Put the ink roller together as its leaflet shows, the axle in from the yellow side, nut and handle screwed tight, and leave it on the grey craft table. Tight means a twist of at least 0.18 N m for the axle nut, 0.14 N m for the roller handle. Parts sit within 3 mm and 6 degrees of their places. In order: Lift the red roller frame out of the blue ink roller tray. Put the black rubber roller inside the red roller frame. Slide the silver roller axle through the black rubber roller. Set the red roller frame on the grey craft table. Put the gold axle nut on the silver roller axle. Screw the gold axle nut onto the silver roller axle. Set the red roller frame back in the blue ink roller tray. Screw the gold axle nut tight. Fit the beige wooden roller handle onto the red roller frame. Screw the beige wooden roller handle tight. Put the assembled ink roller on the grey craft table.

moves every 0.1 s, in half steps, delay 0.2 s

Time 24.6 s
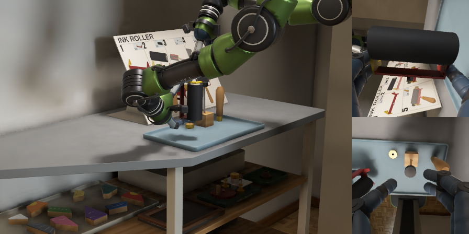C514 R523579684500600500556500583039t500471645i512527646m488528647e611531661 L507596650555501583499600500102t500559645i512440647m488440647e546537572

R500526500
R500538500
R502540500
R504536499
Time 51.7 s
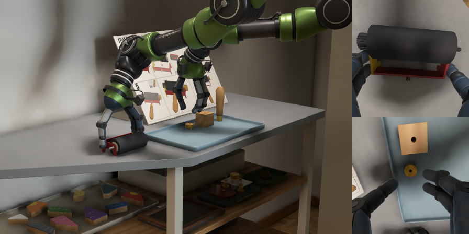C514 R512606675500600500574500433036t500473645i512526647m488526647e608532647 L463617627502600498433500426109t500562645i512436646m488436646e536525593

Lt500511501i500493501m500493501
Lt500507500i500495500m500495500
Lm500497500
R504506499 L504498501
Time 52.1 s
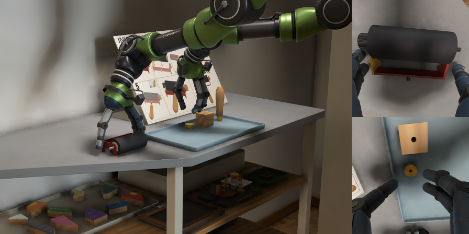C514 R512606675500600500574500433036t500473645i512526647m488526647e608532647 L463617627502600498433500426126t500575645i512426647m488427647e536525593

R504522499 L509498504498506500500
R504538499 L512496508496510501500
R502550500 L511496506496516499500
R504550499 L509496503496518499500
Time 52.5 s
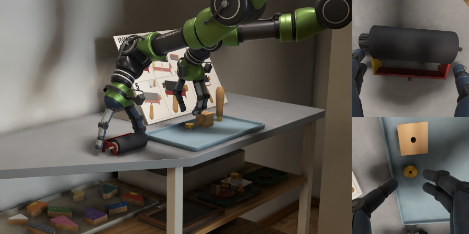C514 R512610675500600500574500433036t500473645i512526647m488526647e607531648 L464617628502600497431499428126t500575645i512426646m488426647e537525593

R502544500 L508498499496518499500
R502530500 L506498499494518499500
R504516499 L506498499496516499500
R504504499 L506496501496512499500
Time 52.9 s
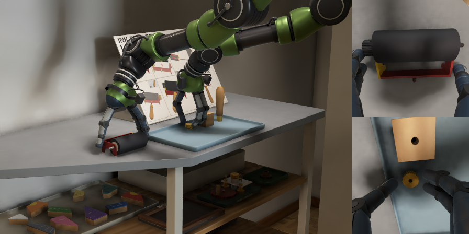C514 R512618675500600500574500433036t500473645i512526647m488526647e603529648 L465617628503600494423498436126t500575645i512426646m488426647e539527592

hold
hold
L502498500
hold
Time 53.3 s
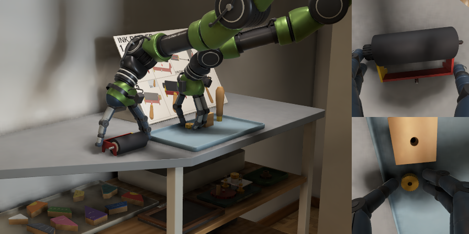C514 R512619675500600500574500433035t500474645i512526647m488526647e603529648 L465617628503600492420497440126t500575645i512426646m488426647e539527593

R502498500
Rt500504500i500495500m500495500 Lt500494500i500506500m500505500
hold
Rt500505500i500495500m500495500 Lt500495500i500505500m500504500
Rt500505500i500495500m500495500 Lt500501500i500499500m500504499
